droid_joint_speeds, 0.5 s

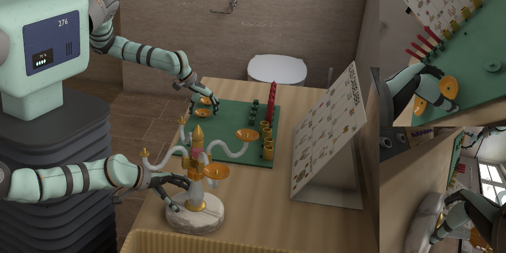R joints 40 29 -68 93 3 -26 -5, 468 35 36, 80 14 -58, -12 99 8, 80, tips 2 -6 103, 13 87 104, 3 85 105. L joints -34 36 19 121 40 -67 56, 237 508 30, 0 0 -100, -81 -59 0, 72, tips 13 3 105, 20 -82 105, 6 -81 105. Torso joints 291. Base. Camera 1036 -834 818, -47 74 -48, 84 55 2

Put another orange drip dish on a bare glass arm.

[0.00, 0.00, 0.00, 0.00, 0.00, 0.00, 0.00, 0.03, 0.000, 0.000, 0.000, 0.000, 0.000, 0.000, 0.000, 0.000, 0.000, 0.00, 0.00, 0.00, 0.00, 0.00, 0.00, 0.00, 0.23, 0.000, -0.010, 0.000, 0.000, 0.013, 0.000, 0.000, 0.013, 0.000, 0.000, 0.000, 0.000, 0.000]
